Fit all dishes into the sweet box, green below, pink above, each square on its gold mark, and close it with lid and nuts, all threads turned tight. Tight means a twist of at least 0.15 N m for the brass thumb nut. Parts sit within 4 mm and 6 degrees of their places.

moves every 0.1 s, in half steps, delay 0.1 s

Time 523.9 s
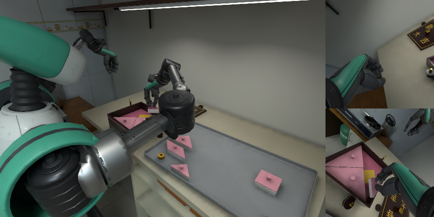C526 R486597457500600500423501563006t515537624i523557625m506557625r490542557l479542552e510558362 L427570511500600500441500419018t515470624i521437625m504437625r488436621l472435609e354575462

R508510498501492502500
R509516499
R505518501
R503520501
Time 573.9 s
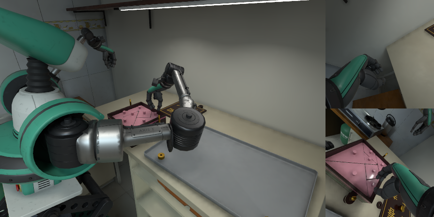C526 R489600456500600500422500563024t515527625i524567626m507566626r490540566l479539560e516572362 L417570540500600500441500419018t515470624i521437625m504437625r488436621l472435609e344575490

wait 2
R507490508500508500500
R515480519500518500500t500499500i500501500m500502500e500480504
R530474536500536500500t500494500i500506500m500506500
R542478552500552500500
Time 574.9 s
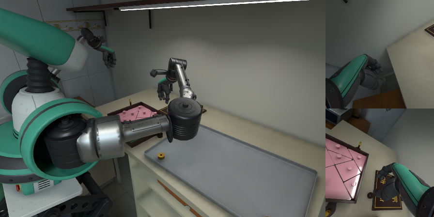C526 R502596471499600499464501593036t514522625i524572626m507572626r490540566l479539560e515565368 L417570540500600500441500419018t515470624i521437625m504437625r488436621l472435609e344575491

R570552585501584497500e469490555
R567562584502582496500e459498570
R559566574502574496500
R550556563502564496500
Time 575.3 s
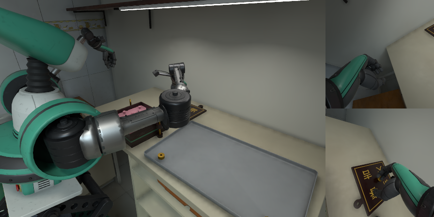C526 R517606488499600498522502597036t514521625i524573626m507572626r490540566l479539560e508564381 L417570540500600500441500419018t515470624i521437625m504437625r488436621l472435609e344575490

R537540544502546496500
R522524526502528496500
R511512512502514499500
hold
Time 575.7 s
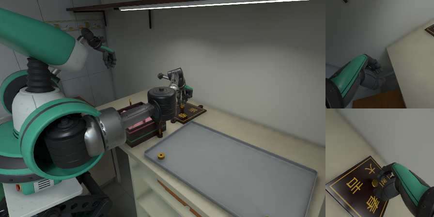C526 R525615498500600499554501584036t514521625i524573626m507572626r490540566l479539560e499566393 L417570540500600500441500419018t515470624i521437625m504437625r488436621l472435609e344575491

hold
hold
hold
R497506499501500497500
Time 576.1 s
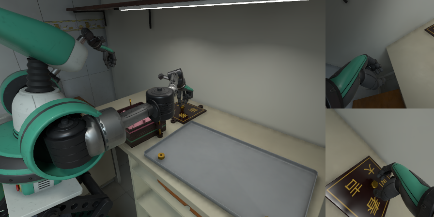C526 R526616498500600500556501583036t514521625i524573626m507572626r490540566l479539560e498567394 L417570540500600500441500419018t515470624i521437625m504437625r488436621l472435609e344575491

R496516500
R496528500
R497536499t501504500i500496500m500496500
R500532500t501507500i500493500m500494500
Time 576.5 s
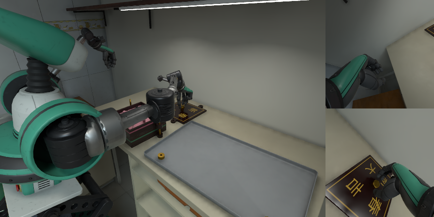C526 R525619498501600500556500583036t514521625i524573626m507572626r490540566l479539560e498568394 L417570540500600500441500419018t515470624i521437625m504437625r488436621l472435609e344575491

R500522500i500493500m500494500
R499510498t500505500i500493500m500494500
Rt500505500i500493500m500494500
Ri500493500m500494500
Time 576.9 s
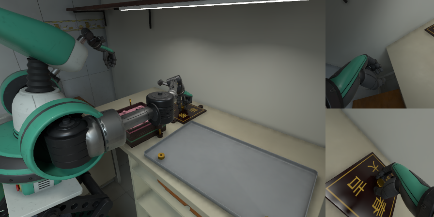C526 R525624498501600500556500583022t515528625i524565626m507565626r490540566l479539560e498570394 L417570540500600500441500419018t515470624i521437625m504437625r488436621l472435609e344575491

R500500500t500505500m500494500
Rt500501499i499496499m500498499
Rt500508498i498494498m500497498l500500499
Rt501515496i498491497m499494497r500500497l501500497
Rt502519494i498489496m499492496
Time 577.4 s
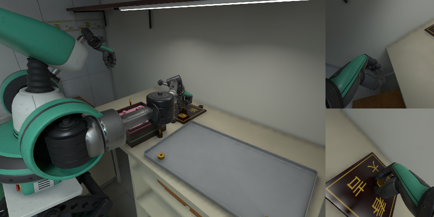C526 R525624499501600500556500583015t515530625i524560626m507560626r490540566l479539560e498570394 L417570540500600500441500419018t515470624i521437625m504437625r488436621l472435609e344575491

Rr500500497l501501497
Rt502518494r500500497l501500497
Rm500493497l500500498
Rt501518494r500500497l500500498
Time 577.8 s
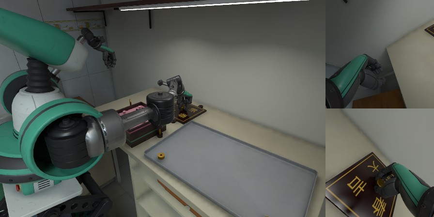C526 R525624498501600500556499583012t515532624i524560626m506559625r490540562l479539556e498571394 L417570540500600500441500419018t515470624i521437625m504437625r488436621l472435609e344575491

R500496500
R500486500r500501497l500501498
R500472500
R496446498500498500500
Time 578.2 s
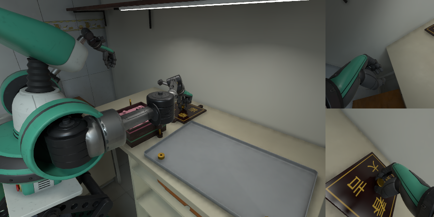C526 R525623499501600500556500583012t515532624i524560626m506559625r491541558l479540553e498570394 L417570540500600500441500419018t515470624i521437625m504437625r488436621l472435609e344575491

R491422492500494500500r499501498l500501499e512460489
R482408485500488500500e519454477
R475406477500480500500e524456470
R463406468501472502500e531462461
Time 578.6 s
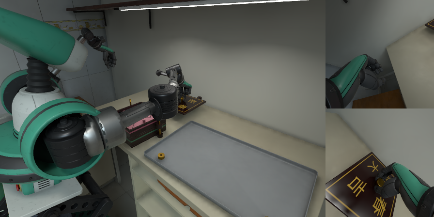C526 R523607496501600500551499586012t515532624i524560626m506559625r490542556l478541552e501563391 L417570540500600500441500419018t515470624i521437625m504437625r488436621l472435609e344575491

R455406461499464503500e530464455
R443416452498456501500
R433428444498448501500
R426452439498444501500
